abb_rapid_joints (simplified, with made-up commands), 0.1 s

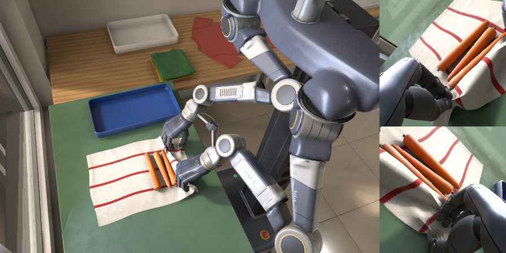R joints -94 76 142 122 1 -45 -85, 328 -90 855, 2 1 -100, 99 11 2, 26, tips 15 19 124, 21 62 125, 4 58 125, -13 62 121, -28 62 109. L joints 60 46 -124 125 1 -78 68, 345 82 891, 3 0 -100, -98 21 -3, 0, tips 15 -40 125, 21 -51 126, 5 -49 126, -13 -47 121, -27 -49 109. Torso joints 640. Base. Camera 541 540 1791, -24 -58 -78, -94 33 5
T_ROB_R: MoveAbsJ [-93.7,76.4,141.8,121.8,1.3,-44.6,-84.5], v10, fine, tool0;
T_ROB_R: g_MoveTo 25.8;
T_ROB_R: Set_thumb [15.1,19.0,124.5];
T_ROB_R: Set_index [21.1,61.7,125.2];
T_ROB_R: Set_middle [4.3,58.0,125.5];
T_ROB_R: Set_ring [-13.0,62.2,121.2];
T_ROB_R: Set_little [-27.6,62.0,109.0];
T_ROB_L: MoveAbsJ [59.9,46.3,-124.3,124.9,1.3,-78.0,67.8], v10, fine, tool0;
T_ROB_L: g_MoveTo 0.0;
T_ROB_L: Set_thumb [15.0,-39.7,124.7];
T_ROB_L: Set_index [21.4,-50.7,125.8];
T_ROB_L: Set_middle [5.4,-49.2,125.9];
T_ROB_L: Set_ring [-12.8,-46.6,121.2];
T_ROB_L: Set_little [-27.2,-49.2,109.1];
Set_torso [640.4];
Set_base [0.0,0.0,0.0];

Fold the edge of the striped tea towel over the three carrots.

T_ROB_R: MoveAbsJ [-93.7,75.4,141.6,120.6,2.1,-44.3,-84.7], v50, fine, tool0;
T_ROB_R: g_MoveTo 10.2;
T_ROB_R: Set_thumb [15.1,21.6,124.3];
T_ROB_R: Set_index [21.1,56.7,125.2];
T_ROB_R: Set_middle [4.3,53.0,125.5];
T_ROB_R: Set_ring [-13.0,58.2,121.2];
T_ROB_R: Set_little [-27.6,57.0,109.0];
T_ROB_L: MoveAbsJ [59.7,46.2,-124.0,124.8,1.5,-78.1,67.7], v20, fine, tool0;
T_ROB_L: Set_thumb [22.3,-86.2,94.3];
T_ROB_L: Set_index [17.7,-21.7,109.7];
T_ROB_L: Set_middle [4.9,-34.9,117.8];
T_ROB_L: Set_ring [-12.7,-46.4,121.1];
T_ROB_L: Set_little [-27.1,-49.2,109.1];
Set_base [-0.2,-0.1,0.0];
